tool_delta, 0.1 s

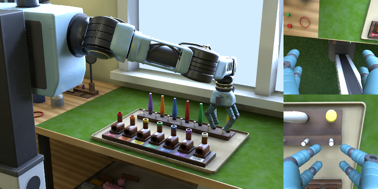R 286 590 1352, -1 100 0, 84 1 -54, 34, tips 19 -25 131, 19 25 131, -19 25 131, -19 -25 131. L -359 352 1480, 0 100 0, 89 0 -46, 112, tips 19 66 131, 19 -66 131, -19 -66 131, -19 66 131. Base. Camera 1439, 0 33 94, 100 1 0

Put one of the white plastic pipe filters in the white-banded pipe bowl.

R501501501499501500499t500499500i500500500m500499500r500500500 L500500500500500500500 B500500500
